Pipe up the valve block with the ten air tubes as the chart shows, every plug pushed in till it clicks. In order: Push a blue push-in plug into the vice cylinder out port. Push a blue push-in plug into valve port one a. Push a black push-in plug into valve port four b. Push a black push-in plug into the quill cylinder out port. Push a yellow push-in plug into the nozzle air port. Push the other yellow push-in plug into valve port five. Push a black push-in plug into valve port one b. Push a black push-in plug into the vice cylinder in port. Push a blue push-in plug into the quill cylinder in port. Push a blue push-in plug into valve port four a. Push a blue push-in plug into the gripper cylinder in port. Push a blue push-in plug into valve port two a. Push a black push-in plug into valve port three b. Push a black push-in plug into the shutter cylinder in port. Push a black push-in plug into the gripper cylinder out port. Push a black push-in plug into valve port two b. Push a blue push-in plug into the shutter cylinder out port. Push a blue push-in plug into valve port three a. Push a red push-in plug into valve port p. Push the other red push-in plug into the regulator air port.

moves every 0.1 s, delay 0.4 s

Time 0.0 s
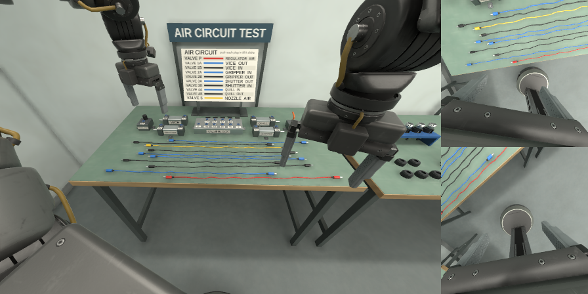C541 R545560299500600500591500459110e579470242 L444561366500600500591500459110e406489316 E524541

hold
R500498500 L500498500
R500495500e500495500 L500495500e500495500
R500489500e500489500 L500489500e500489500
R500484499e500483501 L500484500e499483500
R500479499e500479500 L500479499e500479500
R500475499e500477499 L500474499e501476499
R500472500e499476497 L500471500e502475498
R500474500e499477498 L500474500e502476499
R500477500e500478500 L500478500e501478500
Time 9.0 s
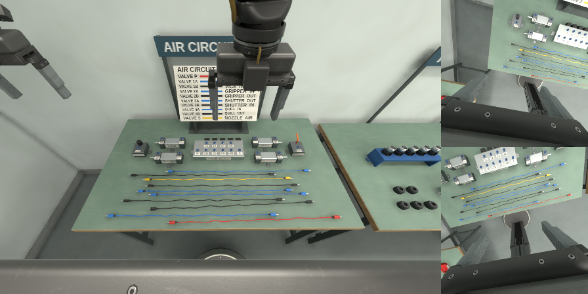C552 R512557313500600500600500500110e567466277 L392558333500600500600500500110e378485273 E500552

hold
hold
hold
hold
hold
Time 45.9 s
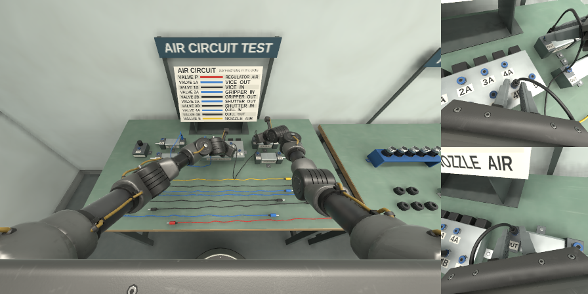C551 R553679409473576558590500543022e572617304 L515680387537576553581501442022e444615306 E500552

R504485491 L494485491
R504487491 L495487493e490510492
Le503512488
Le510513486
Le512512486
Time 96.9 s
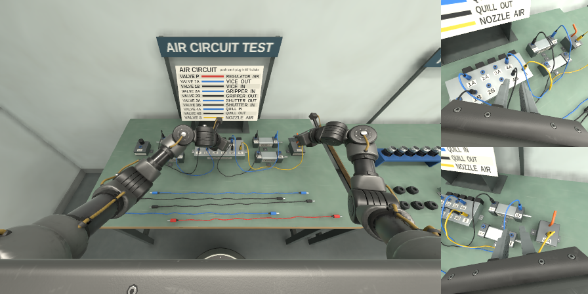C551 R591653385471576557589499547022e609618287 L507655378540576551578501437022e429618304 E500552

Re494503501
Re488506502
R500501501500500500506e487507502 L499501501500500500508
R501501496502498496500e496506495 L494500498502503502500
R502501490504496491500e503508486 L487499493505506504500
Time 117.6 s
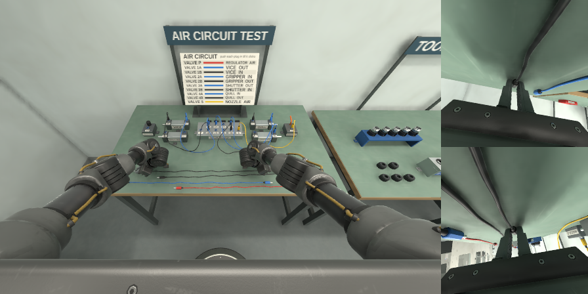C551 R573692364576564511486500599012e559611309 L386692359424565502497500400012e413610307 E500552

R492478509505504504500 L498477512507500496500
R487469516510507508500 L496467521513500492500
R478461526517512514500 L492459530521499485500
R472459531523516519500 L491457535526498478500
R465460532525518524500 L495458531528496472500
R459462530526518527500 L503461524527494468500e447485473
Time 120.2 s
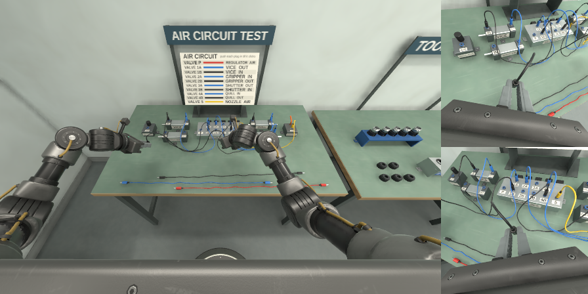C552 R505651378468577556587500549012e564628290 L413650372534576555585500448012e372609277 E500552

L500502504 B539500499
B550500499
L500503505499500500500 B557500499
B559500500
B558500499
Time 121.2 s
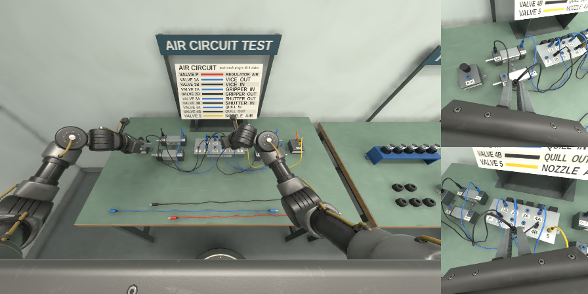C552 R505652378468577556587500549012e564628287 L413650372534577555585499448012e372609273 E500552

hold
hold
hold
hold
hold
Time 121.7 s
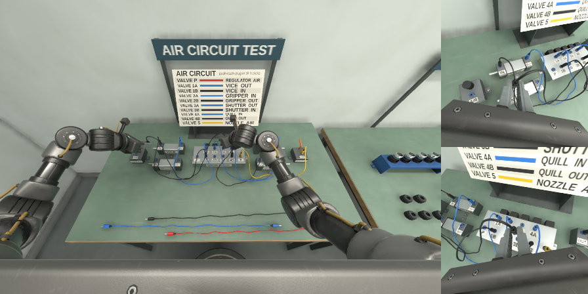C552 R505652378468577556587501549012e564628289 L413651371534577554585499448012e372609276 E500552

hold
hold
R500509498 L500509498
R500523500 L500523500
R501539501 L501539501
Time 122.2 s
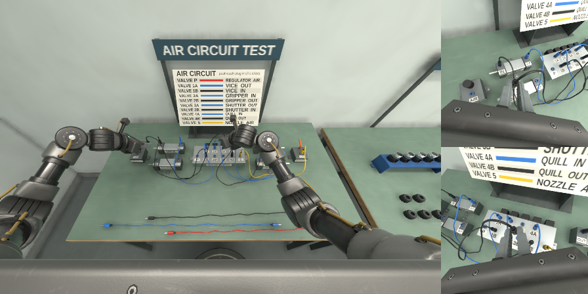C552 R505652378468577556587500549012e564628290 L413650372534577555585499448012e372609276 E500552

R501547501 L501547501
R500543499 L500543500
R500531498 L500531499
R500517498 L500517498
hold
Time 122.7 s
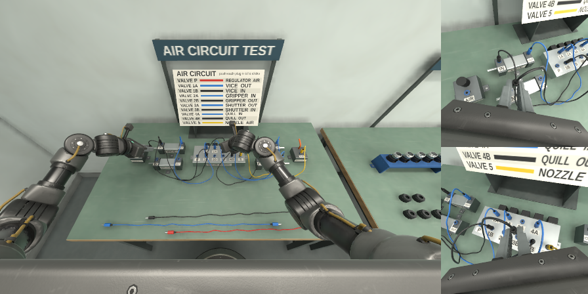C552 R505662378468577556587500549012e568629289 L413661372534577554585499448012e374612275 E500552

L500500500
hold
hold
hold
hold
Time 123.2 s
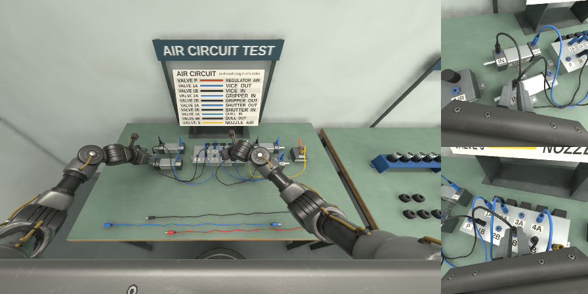C551 R505673378468577556587500549012e570630288 L413672372534577555585499448012e377617273 E500552

hold
L501499501
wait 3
R498503499 L498505498
R497508498 L497509496
R497512498 L498513497
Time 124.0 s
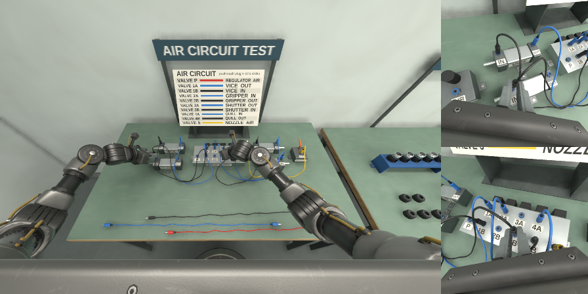C552 R505673378468577556587500549012e570630288 L413672372534577555585499448012e377617273 E500552

R499512499 L499513498
R500508499 L500509499
hold
hold
R500508500 L500509499
R500513500 L500513499
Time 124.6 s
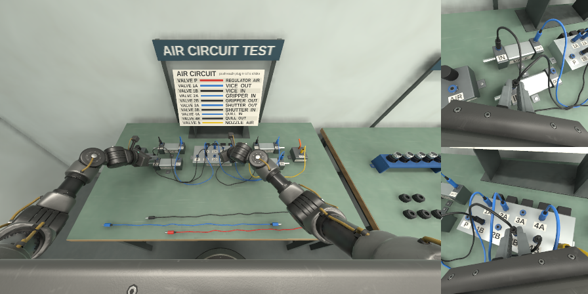C551 R504677378468576556587500549012e569631287 L413676372534576555585500448012e378618272 E500552

R500515500 L500515499
R500517500 L500517499
L500517499
R500513500
hold
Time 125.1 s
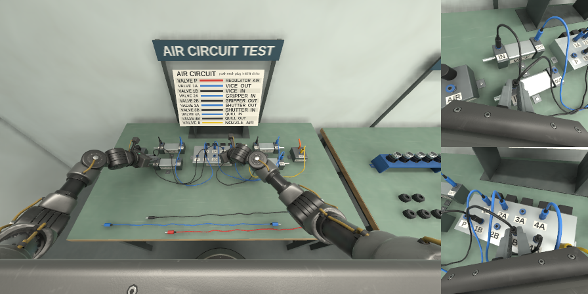C551 R504679378468576557587500549012e569631288 L412678372534575556585500448012e378618273 E500552

hold
hold
hold
hold
hold
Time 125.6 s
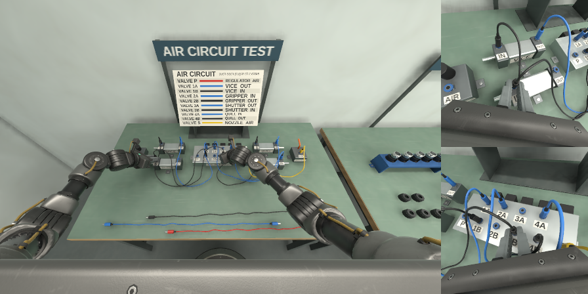C551 R503680379467575558587500549012e569631288 L412679373534575557586500448012e379619273 E500552

hold
R500507500 L500507499
R500502500497500498510 L500502499497500501510
R500501500 L500501499
hold
hold
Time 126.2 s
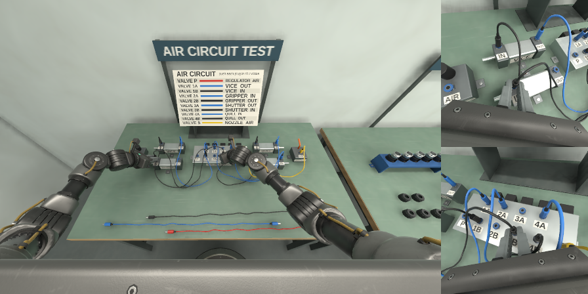C551 R503680379467575558587500549012e569631288 L412679373534575557586500448012e379619273 E500552

R501497498 L500497498
R504488493 L496488493
R508475486 L491475486
R512458476500499501500e515508485 L485457477
R516447470 L483447471
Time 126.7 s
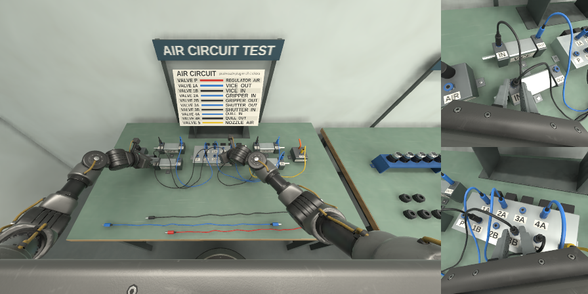C551 R504680378469577556587500549022e569631287 L413679371534576555586500448022e379619272 E500552

R516450473500500500500 L485449474
R512462482 L490462481
R506480493 L495480491
R502494499
hold
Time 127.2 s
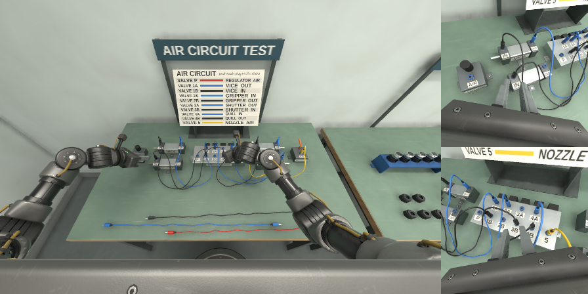C551 R509662368467576556587501550022e573634281 L407661362533576556586500449022e369613265 E500552

hold
hold
hold
hold
B493500500
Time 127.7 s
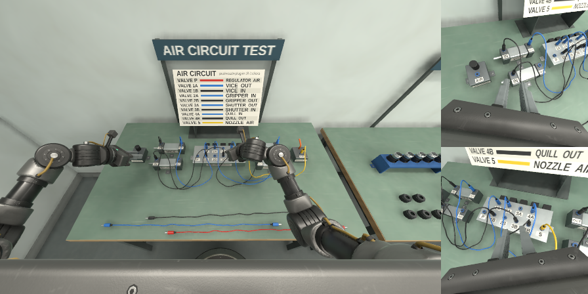C552 R512654364468577556587501549022e568636278 L405653358534576555586500448022e363608261 E500552

B481500500
B468500500
B458500500
R500496494 L500496494 B449500500
B441500500
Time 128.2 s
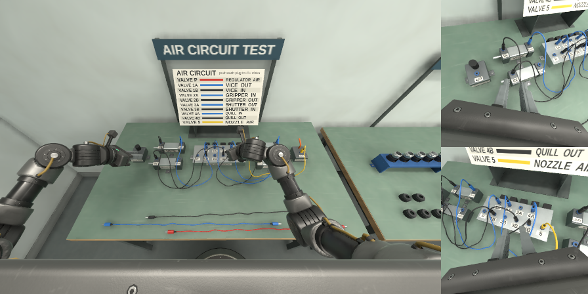C552 R511655364468577555587501549022e568635278 L405654357534577555586499448022e363607261 E500552

B438500500
B438500500
B441500500
B445500500
B453500500
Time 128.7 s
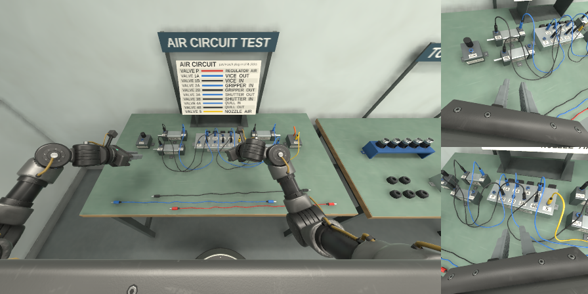C552 R511654364468577556587501549022e568635282 L405653358534576555586500448022e363608265 E500552

B464500500
B477500501
B490500501
hold
hold
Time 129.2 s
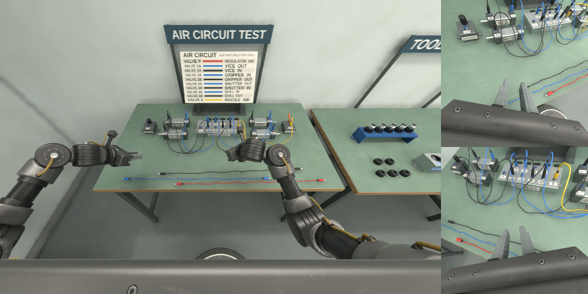C551 R511654365468576556587500549022e568636282 L405653359534576555586500448022e363608265 E500552

hold
hold
hold
hold
hold
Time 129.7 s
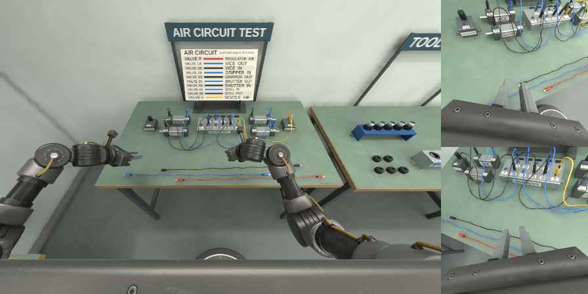C552 R511655364468577555587501549022e568635278 L405654358534576555586499448022e363608261 E500552

hold
hold
hold
R509505501499498495503 L502506500501503505503
R519513504498495488500 L505514503501506511500
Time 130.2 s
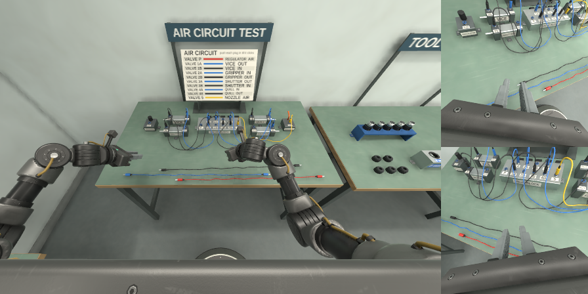C552 R511654364468577556587501549022e568636279 L405653358534576555586500448022e363608262 E500552

R536524508497490478500 L509526506501510521500
R550533510495486469500 L512534509501514530500
R561536510492483464500 L516540510500516536500
R565535508490482462500 L516539510497517539500
R568532506489481461500 L516536509493516540500
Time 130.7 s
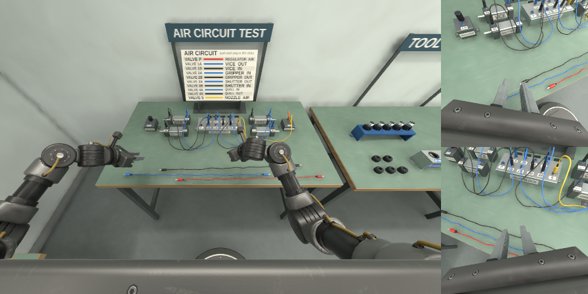C551 R518659366477582552582488555025e571633283 L406659360526580554580513442025e366609265 E500552

R569529504487481462500 L516532508490514540500
R571525502485482463500 L518529506487513540500
R571522500483482464500 L519524503484512539500
R571518498481482466500 L520517499480511538500
R570513496480483467500 L521511495477510536500
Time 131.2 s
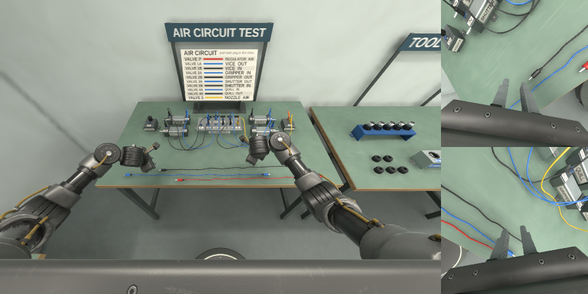C551 R547675369516591538546459579025e580625293 L413676364490588546545546423025e378614278 E500552

R567509493479484470500 L522506491474510533500
R561505492479485473500 L520501488473508528500
R546502494483488481500 L516498487478506521500
R530500496489492488500 L511497489485503514500
R513500497495497494500 L505498494492501507500
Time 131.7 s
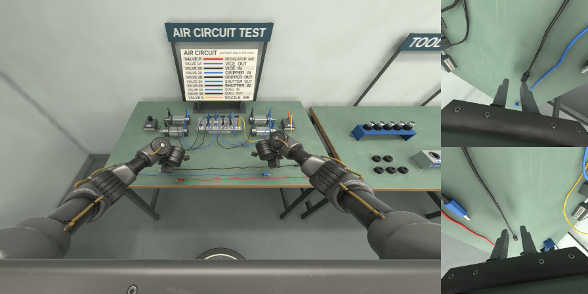C552 R587685368562575522491479597025e586611306 L423686363438575523496526404025e418617302 E500552

R502500498498499498500 L501499498
hold
R499500500
R500500500
hold
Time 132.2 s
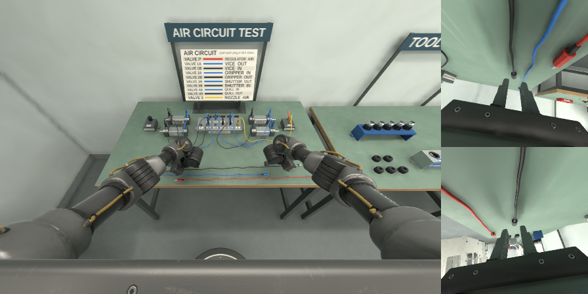C552 R601686367574564517477500597025e586608308 L428685359424564510487501401025e435613307 E500552

hold
L500501499
hold
hold
hold
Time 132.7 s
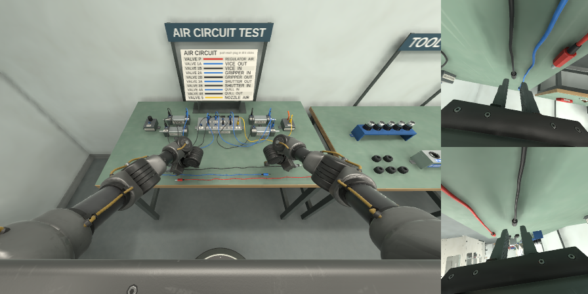C552 R601686366574565517477500597025e586608308 L428686359424564510487501401025e436613307 E500552

R512505503500502499500 L488504504500501500500
R522511506500503499500 L478509507499502500500
R520515506 L480511506
R510516504501501500500 L491510502
R504511502 L497509500
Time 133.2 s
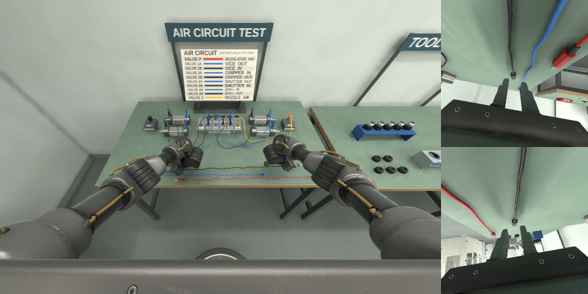C552 R601686367574565517477500597025e586608308 L428686359424564510487501401025e436613307 E500552

R502506501501500500475 L498508500
L499506500
L500504501
hold
L500501501
